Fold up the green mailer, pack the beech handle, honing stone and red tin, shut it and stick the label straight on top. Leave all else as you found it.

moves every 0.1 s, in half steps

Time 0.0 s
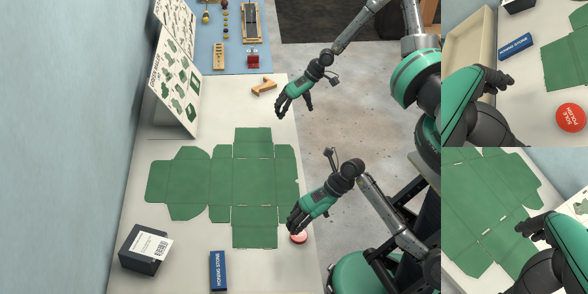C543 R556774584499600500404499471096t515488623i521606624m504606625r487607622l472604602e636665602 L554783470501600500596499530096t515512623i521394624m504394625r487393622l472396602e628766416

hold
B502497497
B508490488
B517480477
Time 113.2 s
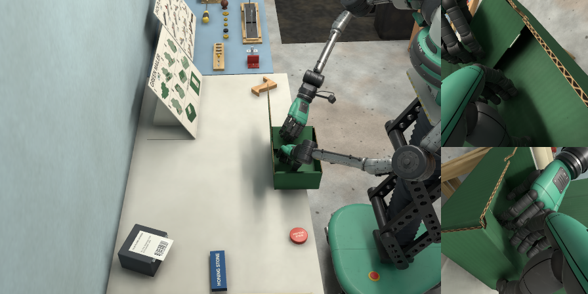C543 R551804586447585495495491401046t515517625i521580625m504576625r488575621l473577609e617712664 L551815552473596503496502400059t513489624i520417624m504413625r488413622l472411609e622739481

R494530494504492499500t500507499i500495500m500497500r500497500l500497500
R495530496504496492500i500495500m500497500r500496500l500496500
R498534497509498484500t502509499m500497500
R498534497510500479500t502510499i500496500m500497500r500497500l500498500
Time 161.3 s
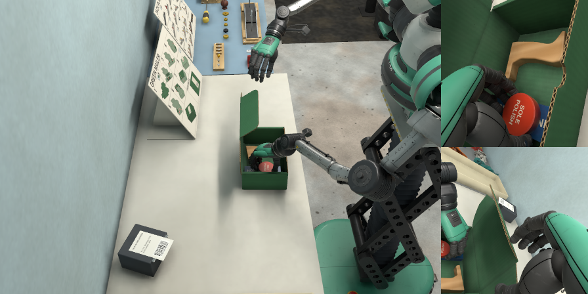C543 R529746600481593467454463420058t515510624i521583626m504583626r488584621l473583611e621686664 L530811550493600493568500426052t514487624i521419626m504422625r488428621l472426609e591737465

L501488502499500503500t500501500i500498500m500498500r500498500l500498500e494494494
L500470500499500506500t500501500i500498500m500498500r500497500l500497500
L500452500501500509500t500502500i500497500m500497500r500496500l500496500
L503436501502500513500t500508500i500492500m500492500r500487500l500488500
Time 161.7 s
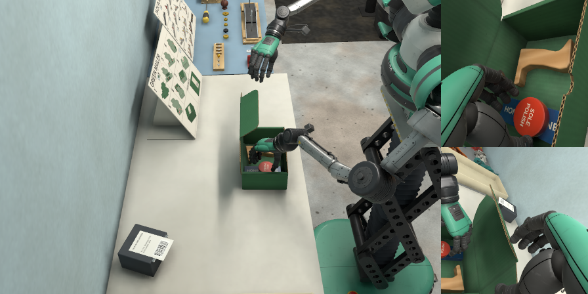C543 R529746600481593467454463420058t515510624i521583626m504583626r488584621l473583611e621686664 L530803550488599493568503426057t514489624i521416626m504418625r488424622l472421609e590736463

L506428498502500521500t501512500i500488500m500487500r500483501l500485499
L509424499502500528500t501513500i500488500m500486500r500482500l501486497
L519430500499500532500i500494500
L540446500498500530500l500495498
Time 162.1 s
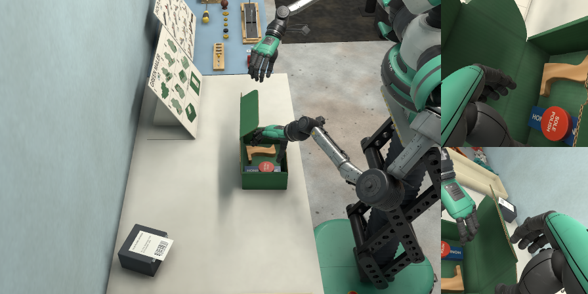C543 R529746600481593467454463420058t515510624i521583626m504583626r488584621l473583611e621686664 L533788550468595494565518426085t514503624i521403626m503403625r487404622l473406607e594736456

L557464499500500526500
L542482498501500516500r500499500
L518494498
hold
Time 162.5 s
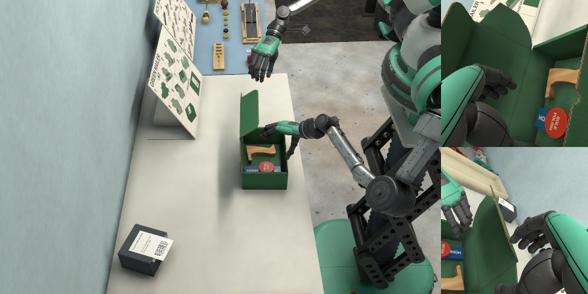C543 R529746600481593467454463420058t515510624i521583626m504583626r488584621l473583611e621686664 L539784550459591495563524427086t515503624i521403626m504403625r487403622l472402606e600738453

hold
hold
hold
B498498499
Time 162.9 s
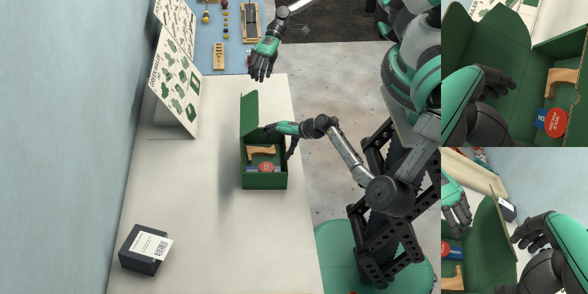C543 R529746600481593467454463420058t515510624i521583626m504583626r488584621l473583611e621686664 L539784550459591495563524427086t515503624i521403626m504403625r487403622l472402606e600738453

B494492497
B487485495
B481478492
B477474490
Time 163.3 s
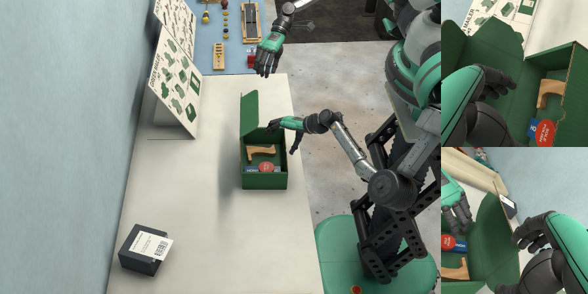C543 R536746608481593468452463420058t515510624i521583626m504583626r488584621l473583611e628686670 L545784558459591496562524425086t515503624i521403626m504403625r487403622l472402606e603738459

B477472490
B479475491
B483480493
B489488496
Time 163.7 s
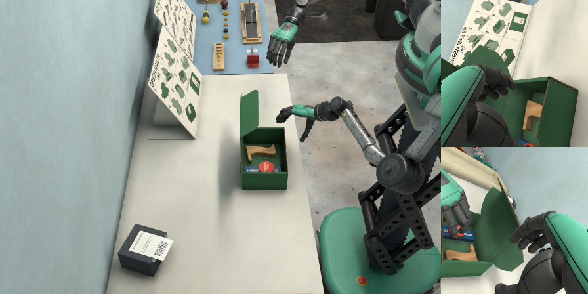C543 R547746622480593468450462422058t515510624i521583626m504583626r488584621l473583611e640686681 L555784571459591496560524424086t515503624i521403626m504403625r487403622l472402606e610739470

hold
hold
hold
hold
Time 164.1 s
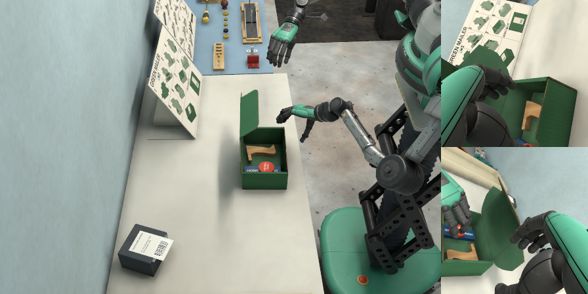C543 R547746621480593468450463422058t515510624i521583626m504583626r488584621l473583611e642686682 L555784571459591496560524424086t515503624i521403626m504403625r487403622l472402606e611739472

hold
L480486463511496505500t500498500m500502500r500501500l500501501
L456476419523490509500t500492500i500506500m500507500r500507500l500506503
L443474396528488510500t500489500i500510500m500511500r500511500l500509503
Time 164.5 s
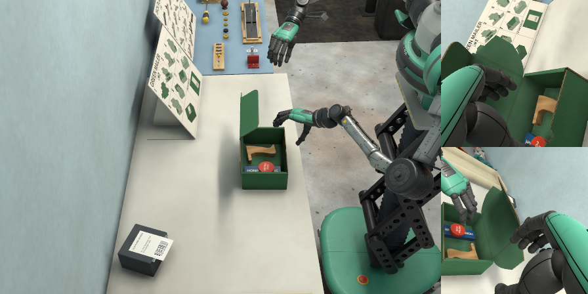C543 R547746622480593468450462422058t515510624i521583626m504583626r488584621l473583611e642686682 L549781561455589504562534430076t515498624i521407626m504408625r488407622l472406607e614736464

L444474398529488512500t500495500i500510499m500505500r500505500
L445474399529488512500t500496500i500503499m500505500r500504500l500504501
L446472404528488510500t500499500i500499500m500501500e542474448
L446472404527488511500t501492500i500502500m500503500e543480460
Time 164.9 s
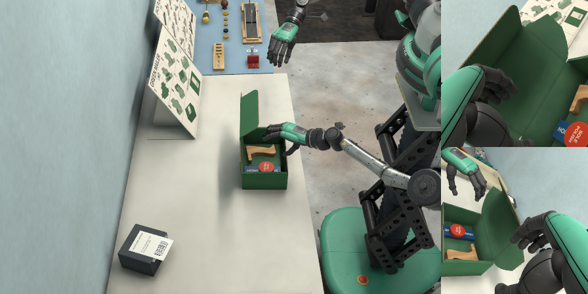C543 R547746621480593468450463422058t515510624i521583626m504583626r488584621l473583611e642686682 L537775540448583518565552445065t515493624i521412625m504413625r488413622l472412609e624731451

L446474404528488513500t500498500i500502500m500501500r500501500
L445476402529488512500t500495500i500504500m500502500
L445476402528488510500t500502500i499500500m501500500
L445474402528488510500
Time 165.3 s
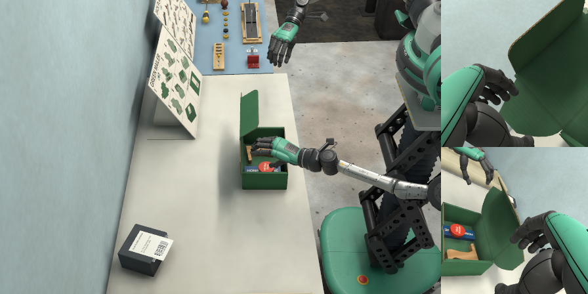C543 R547746621480593468450463422058t515510624i521583626m504583626r488584621l473583611e642686682 L525769521440574530564567463060t515490624i521415625m504415625r488414622l472412609e634732448

L449478409525488510500t500503500i500499500
L469488442516490506500
L488496479
hold
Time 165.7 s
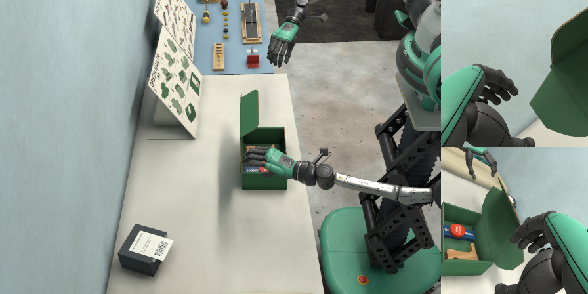C543 R547746622480593468450463422058t515510624i521583626m504583626r488584621l473583611e642686682 L519767511436569534563573473062t515491624i521415625m505415625r488414622l472412609e640737452

Lm499500500
hold
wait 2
L501498502
hold
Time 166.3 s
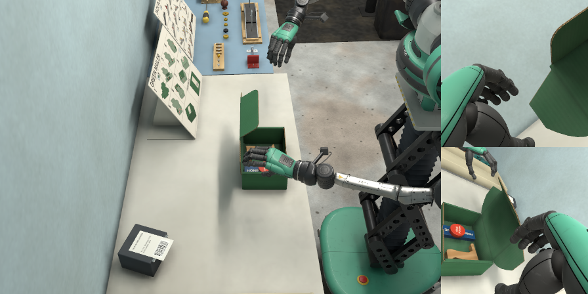C543 R547746622480593468450463422058t515510624i521583626m504583626r488584621l473583611e642686682 L519766511435569534563573473062t515492624i521415625m504415625r488414622l472412609e640738453

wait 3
R500502500
R497504499502500499500
R494508499506502498500
R493512500508504497500
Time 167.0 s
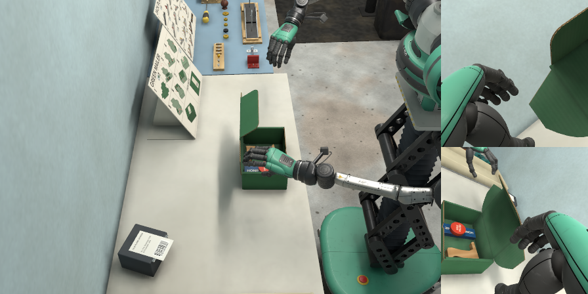C543 R546747622481593470450464421058t515510624i521583626m504583626r488584621l473583611e641686682 L519766511435569534563573473062t515492624i521415625m504415625r488414622l472412609e640737452

R493516500509504499500
R488518501511504498500e491510497
R484518498511506498500e488514496
R482522498512508499500e485514496
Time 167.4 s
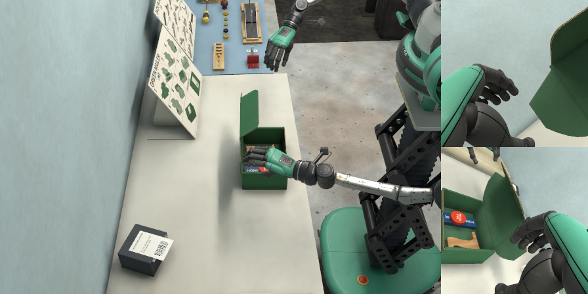C543 R544751622482596477446471421058t515510624i521583626m504583626r488584621l473583611e638688681 L519766511435569533563573473062t515492624i521415625m504415625r488414622l472412609e640737452

R479520497513510501500e485510496
R476520497513510501500e485512496
R472518494511512505500e484516494
R468518492510512508500e483522492
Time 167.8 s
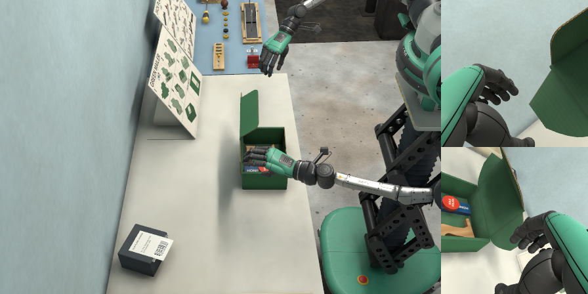C543 R539756621479597487440477423058t515510624i521583626m504583626r488584621l473583611e635690680 L519766511435569534563573473062t515492624i521415625m504415625r488414622l472412609e640737452

R465514490508514509500e482526491
R462510487505516511500e481528489
R461508485503516515500e486528490
R459504482499516517500e485532488
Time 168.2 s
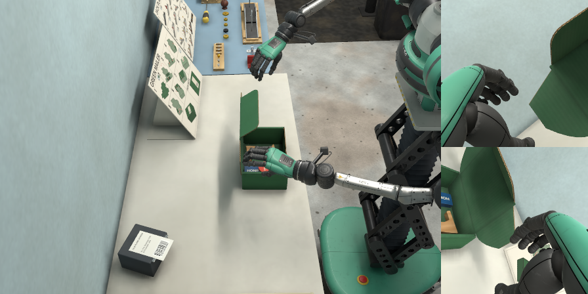C543 R530758619471595494434475429058t515510624i521583626m504583626r488584621l473583611e631696678 L519766511435569533563573473062t515492624i521415625m504415625r488414622l472412609e640737452

R458500477498516518500e487534487
R462494475493514519500e490538485
R463490474490514521500e494540484
R466490474486514522500
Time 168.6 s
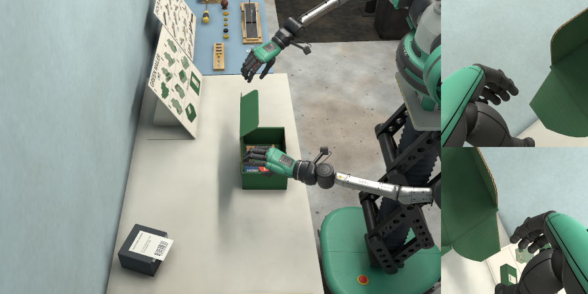C543 R521757614458590494431463438058t515510624i521583626m504583626r488584621l473583611e628704675 L519766511435569534563573473062t515492624i521415625m504415625r488414622l472412609e640737452

R471488474484512523500
R475484476483510521500e505546482
R478484478482510519500e508544483
R485486481482508519500e511544481
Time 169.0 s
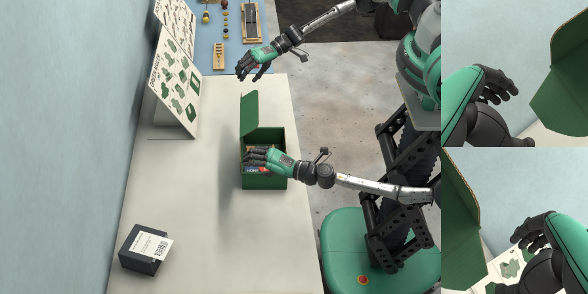C543 R515754608444582486433446449058t515510624i521583626m504583626r488584621l473583611e629713671 L519766511435569534563573473062t515492624i521415625m504415625r488414622l472412609e640737452

R492490484481506518500e516546480
R495492489479506516500e520546480
R500498493482506512500e522546478
R503500498483504511500e524542479
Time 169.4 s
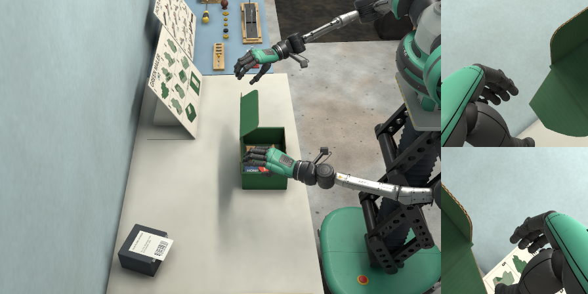C543 R514752605435573478438432461058t515510624i521583626m504583626r488584621l473583611e633723667 L519766511435569534563573473062t515492624i521415625m504415625r488414622l472412609e640738452

R506504501485504510500
R511510505487504506500e527536480
R513514508489504505500e527530482
R512518511492504503500
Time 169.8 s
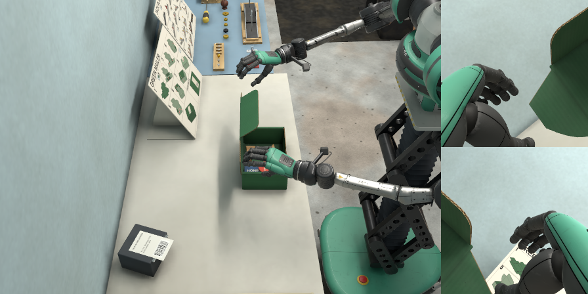C543 R516754606430566473441425469058t515510624i521583626m504583626r488584621l473583611e639730663 L519766511435569534563573473062t515492624i521415625m504415625r488414622l472412609e640737452

R514522514493502500500
R515524516493502497500
R515526516493504497500
R515524516496504498500
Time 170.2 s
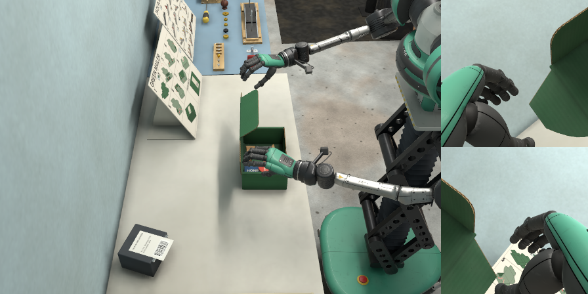C543 R519759609431566471439425475058t515510624i521583626m504583626r488584621l473583611e645735660 L519766511435569534563573473062t515492624i521415625m504415625r488414622l472412609e640737452

R515524516498504497500e524516486
R514522514499504496500e521514488
R513520513499504496500e518512488
R511518512498502497500e514508493
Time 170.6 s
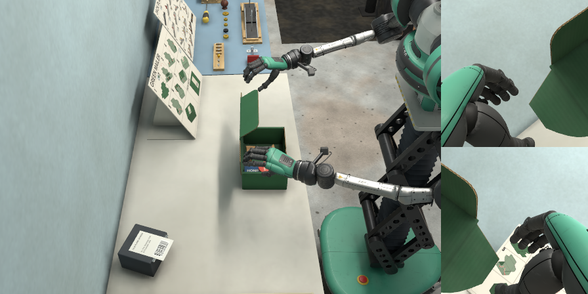C543 R522764613432568472436426477058t515510624i521583626m504583626r488584621l473583611e649738657 L519766511435569534563573473062t515492624i521415625m504415625r488414622l472412609e640738452

R507514510498502497500e509504496
R504510507e505502497
Re503500498
hold
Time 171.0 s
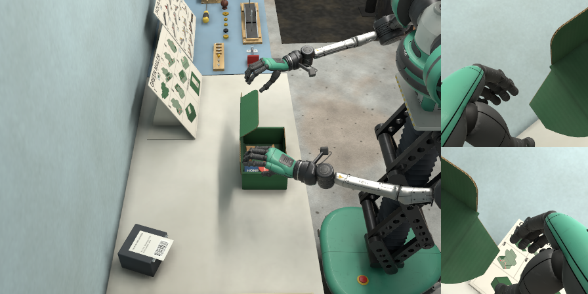C543 R523766614432568472435427478058t515510624i521583626m504583626r488584621l473583611e651739656 L519766511435569534563573473062t515492624i521415625m504415625r488414622l472412609e640737452

hold
hold
R451506502t500498500i500502500m500503500r500502500l499505499 L449506503
R402512500e411518460 L402512507
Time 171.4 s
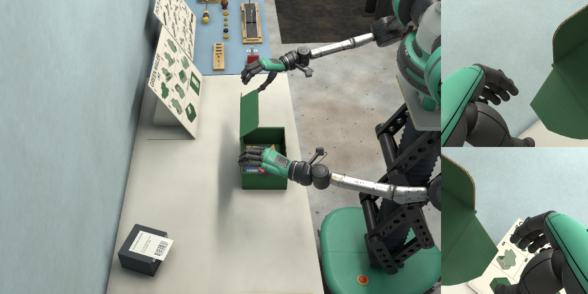C543 R517767614432568472435427479060t515509624i521584626m504584626r488585621l473585610e648740655 L513767511435568534563573473062t515492624i521415625m504415625r488414622l472412609e636738454

R391512495502500499500e406516452 L393512509500502500500
R415510491l500504499 L416510510
R451502484 L452504515
R483498478l500502499 L486498522
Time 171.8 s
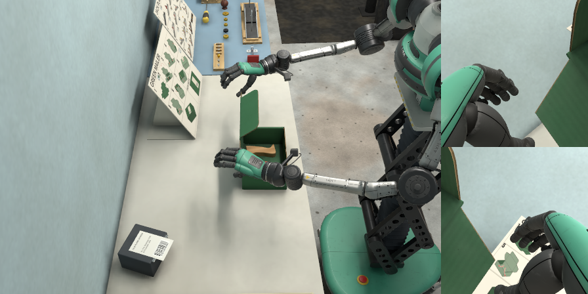C543 R501769612433569472435428478062t515508624i521585626m504586626r488585621l472590609e631742646 L497770514436569534563573472062t515492624i521415625m504415625r488414622l472412609e621738461

R500496471 L502496528
R505496468500502500500 L507496529500498500500
R517496472499506496500l499502499 L518500524499492496500
R534498480499512491500l499502499e486424588 L533504514499486491500
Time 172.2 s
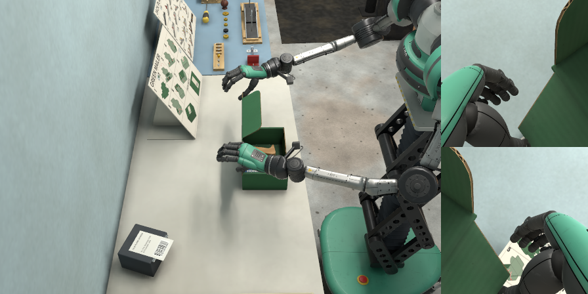C543 R504768606433570475433429480063t513508624i521585626m504586626r488585621l473586610e629738650 L500769519436570531565571474062t514492624i521415625m504415625r488414622l472412609e620739462

R545506485500516486500e478414582 L539502512497484485500
R544512483502516477500t503501501l500502499 L540504517496484479500e486456454
R529512478503516472500t506502501l499503499 L529504522498486475500t505499500e466450463
R513504472501514468500t508502501 L515502526500486471500t508498501
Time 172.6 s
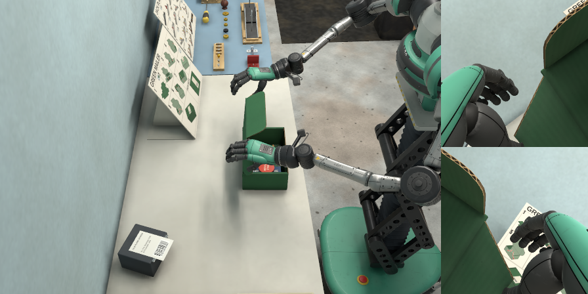C543 R511770604442580484421440488062t509508624i521585626m504586626r488585621l473585610e624722663 L507770521444580522578560480064t508494623i521415625m504415625r488414622l472412609e619731454

R501498466497510466500t509502501l499504499 L503496534502490467500t510497501
R495492463494506466500t510501500 L497490538504492466500t510497501
R495492470495502477500 L497490528502496477500t509497501
R496492483496500491500l500503499 L499494513501498490500
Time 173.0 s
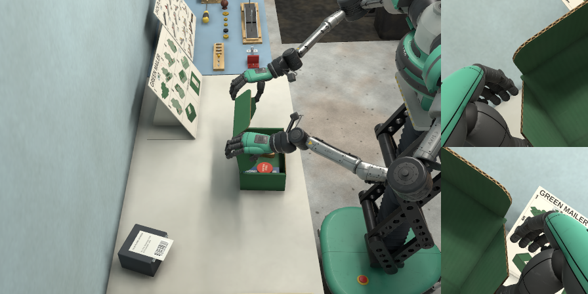C543 R511770599458589483410457494062t517508624i521585626m504586626r488585621l472588610e616715663 L508770527459589521588544485062t517492625i521415625m504415625r488414622l472412609e610724454

R500494493 L501496502
Lt503498500
Lt502498500
Rt501501500 Lt501499500
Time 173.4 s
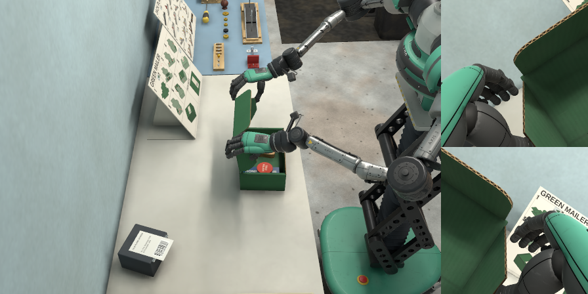C543 R511769598458589483410457494062t518508624i521585626m504586626r488585621l473589609e615715663 L508770527459589521589544485061t518491625i521415625m504415625r488414622l472412609e609724454

Lt500500499
R494500494493500493500t500502500 L493500504506502491500t499500499
R483504485477496477500 L481502510521508474500
R476504478469492468500 L473500518529512464500t499500500
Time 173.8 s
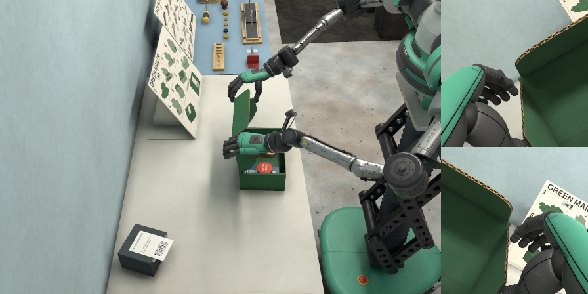C543 R509770596468591473406466496062t516509624i521585626m504586626r488585621l473589609e613713662 L506770529471591531593534485062t516492624i521415625m504415625r488414622l472412609e606721455

R477502477468492471500t501501500 L474498519528510467500
R484500479473492477500 L482498519527510475500
R494500480478492486500 L493498519521510484500
R500498481482490495500 L501496516516510492500t503498501
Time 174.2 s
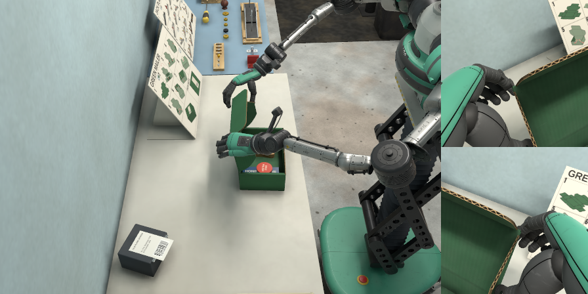C543 R507771590483588455403479494062t514508624i521585626m504586626r488585621l473589609e605706659 L503770534489588547596522482063t513493624i521415625m504415625r488414622l472412609e598713456

R504498481486488500500 L505498518515512497500
R503498486489490502500 L503498515513510501500t504497501
R500498493494494502500
Rt503501501 Lt504497500
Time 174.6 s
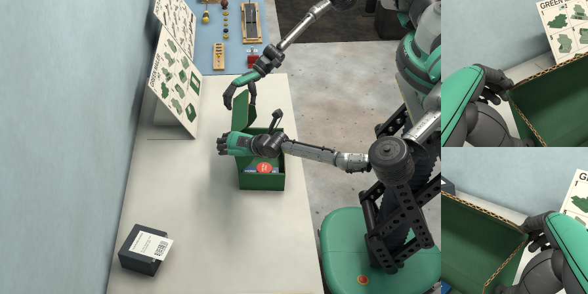C543 R507770588485584448403477489062t514508624i521585626m504586626r488585621l473589609e602701658 L504770536492584553595523478062t514492625i521415625m504415625r488414622l472412609e596711457

Lt504497500
hold
Lt504498500
hold
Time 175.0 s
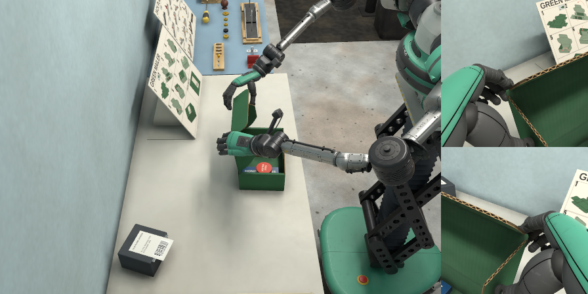C543 R507770588485584448403477489062t515509625i521585626m504586626r488585621l473589609e602701658 L504770536492584553595523478062t515491625i521415625m504415625r488414622l472412609e596711457

R508500497500496507500 L507500503500506507500t504498500
R519500492504488521500 L520500508498516523500
R531500489507482532500t503500500 L532500508498520533500e516498480
R537500490508484538500 L538500506495516537500e518496476
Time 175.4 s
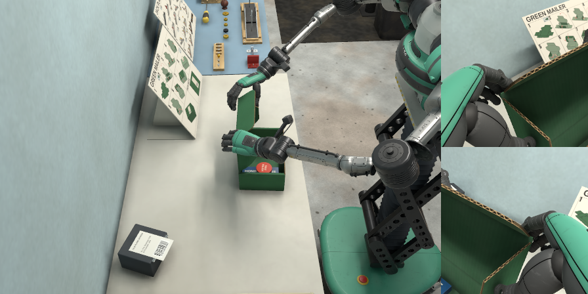C543 R511770586477583450410462479062t515509625i521585626m504586626r488585621l473589609e607707660 L508770537483583553586539468061t517491625i521415625m504415625r488414622l472412609e598711455

R535500491507488536500 L537502509497512535500t502499500
R531502496507494532500t503500499 L534506508499508532500t501499500
R528504496505498530500t502500499 L530508502497504528500
R530506495505498530500 L531510499495502529500t501500500e553556496
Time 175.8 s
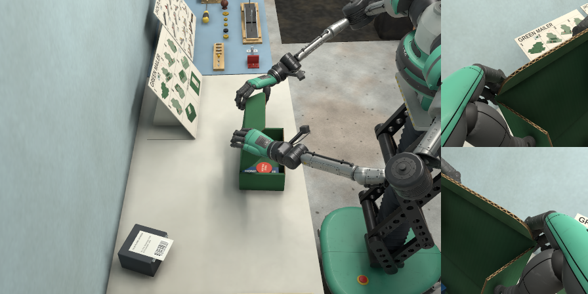C543 R517771585460579453422444472063t516507624i521585626m504586626r488585621l473589609e621723661 L514771538467578553573557462061t516491624i521415625m504415625r488414622l472412609e607719452

R538510492508498538500 L538514499495500537500
R545516492510500544500t502502500 L545520499495498544500
R547524495508502545500 L548524500498500544500t500501500
R544526497506502542500i500499500 L544526497500500543500
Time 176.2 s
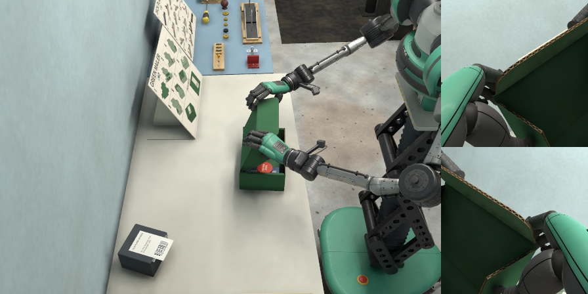C543 R526774584438566457442425468064t517507624i521586625m504586626r488585621l473589609e639739653 L522774538444566551553575460062t515491624i521414625m504415625r488414622l472412609e617727451

R538528496504500538500t500503501e567552439 L539528498502500539500
R536530496501500538500e554542440 L538530499503500537500
R535530498501500538500t499504501i500498500 L535532498503500534500
R533528500502502535500 L534530497503500534500
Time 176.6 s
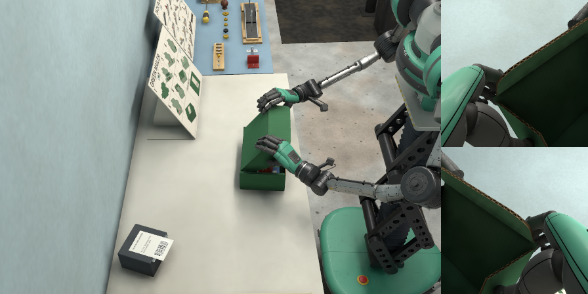C543 R533779584422548459464413466063t516508625i521586625m504586626r488585621l473589609e650748642 L530779537429547552531587462063t515492624i521414625m504415625r488414622l472412609e621732453

R529526500501500531500t500503500i500499500m500499500r500498500l500499500 L531528496503500529500i500501500
R524526501500500526500t501506499i500497500m500498499r500495500l500494500 L527526497502500525500
R518524502501500523500t501510499i500494500m500497499 L519524497501500523500
R516520502500500519500t501511499 L516520494500502519500i500502500
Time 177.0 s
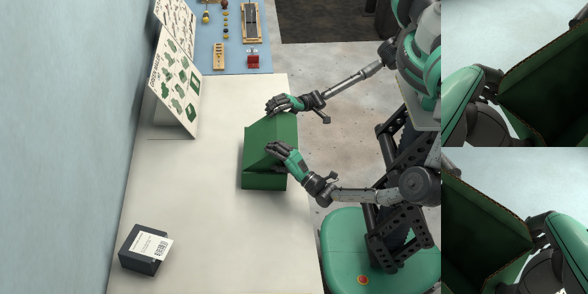C543 R538783585415533459481408465056t515512624i521585625m504583625r488581621l473582610e653751635 L534784536421532553513592463063t515492624i521414625m504415625r488414622l472412609e622736458

R508510502i500493500m500496500l499499499 L508512497t502499500
R503504501499500503500t501504500r500496500l500496500 L502504499501500502500i500502501
Rt501501500i500496500l500496500
Rt501500500i500497500
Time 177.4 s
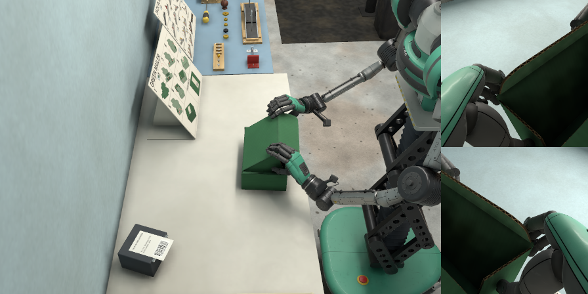C543 R538784585414531459484408465052t515515624i521583625m504580625r488577621l473579609e652751633 L535785536421530553511592463063t515493624i521415626m504415625r488414622l472412609e622737460

R498492504501500497500i500498500 L500498500t502498500i500501500
R493468519500500486500t500501500i500499500r500501500l500501500 L503496493501500497500
R490444528497500473500t500501500i500501500m500501500r500502500l500502500 L504494485499500496500
R493436526497500471500t500499500i500503500m500502500r500503500l500503500 L506494484499500496500
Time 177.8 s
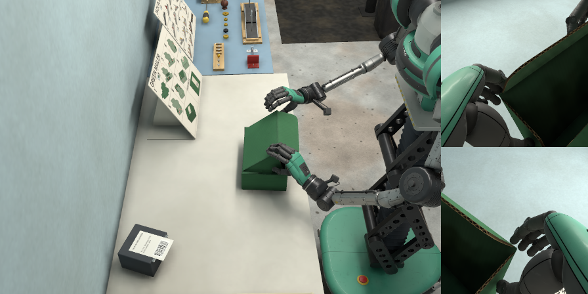C543 R537777589419541459472410466052t515514624i521582625m504580625r488578621l473580609e655749640 L535784534421532553513592463062t516492624i521415626m504415625r488414622l472412609e623736458

R498442516497500471500t500494500i500506500m500506500r500508500l500509500 L506494487t502498501
R509448503497502471500t500493500m500506500r500509500 L503496493499500498500t499500500i500501499
R521452491498502472500t500494500i500502500l500505500
R542456477498500475500l500502500
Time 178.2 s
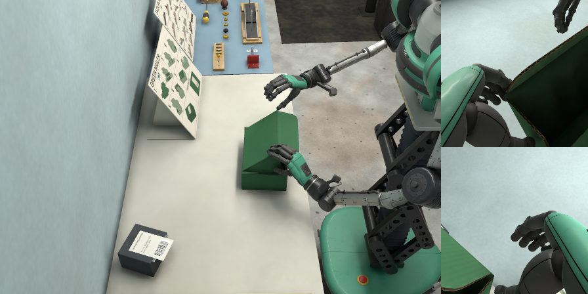C543 R540767589429557459453418467064t514507624i521587625m504586625r488587621l472589609e658743651 L536783533422533553514592463061t516491624i521415625m504415625r488414622l472412609e624735456

R556460465498500475500
R548470456497500478500
R530482444499500484500
R509500420498500487500
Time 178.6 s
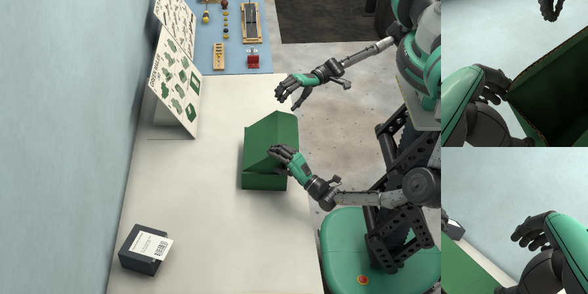C543 R549762578438567458441426469065t515507624i521587625m504586625r488588621l472589609e663741653 L536783533422533553514592463062t515491624i521415625m504415625r488414622l472412609e623735456

R495512398499500488500
R491522396499500491500 L499500498i500500501
R492526412
R495528448501498497500 L499498498501500497500
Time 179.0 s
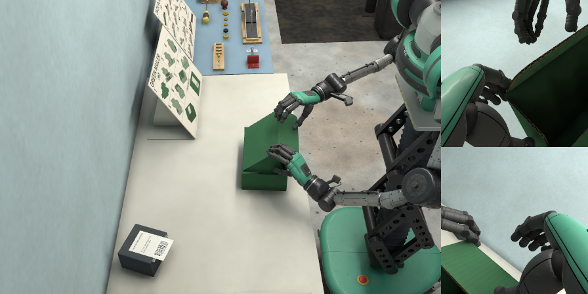C543 R548768558442570458437429469065t515507624i521587625m504586625r488588621l472589609e659750637 L536783532422533553514592463062t515491624i521414626m504415625r488414622l472412609e623735456

R493528483 L496494498499502491500
R493526500500500500500 L486484493494504473500i501502500
R492522503 L477474487490504456500i500501500
L470470484487506444500
